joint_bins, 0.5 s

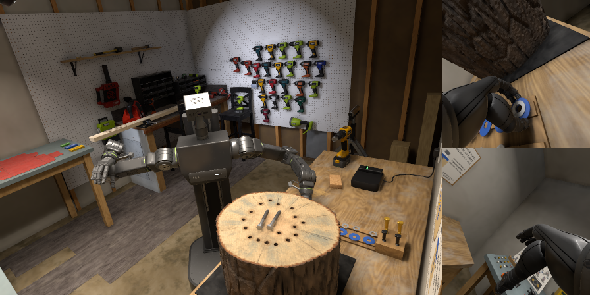R joints 148 103 -103 135 -110 65 -144, 420 -370 1100, 64 0 -77, 77 0 64, 81, tips 13 -10 103, 18 89 104, 3 90 105, -11 90 102, -24 88 86. L joints -46 52 44 123 77 -61 -22, 338 418 729, 1 0 -100, -92 40 -1, 37, tips 13 -13 104, 20 -63 106, 5 -63 105, -8 -34 50, -18 -34 44. Torso joints 560. Base. Camera 1349 65 1566, -92 2 -38, 7 99 -12

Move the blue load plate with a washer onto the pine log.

128 127 128 128 128 128 128 255 128 128 128 128 128 128 128 128 128 128 128 128 128 128 128 132 157 178 146 158 89 168 71 128 128 128 128 128 128 128 128 128 128 128 128 128 127 127 127 128 128 128
